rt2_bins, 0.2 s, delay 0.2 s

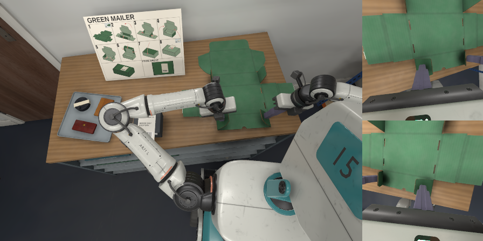R 395 -67 58, 2 27 -96, 15 -95 -26, 0. L 364 130 58, 11 -25 -96, 16 -95 26, 0. Base. Camera 46 234 819, 35 9 -93, 11 -99 -5

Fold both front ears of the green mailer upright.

0 127 134 117 131 127 128 255 128 123 117 125 127 128 255 128 128 128
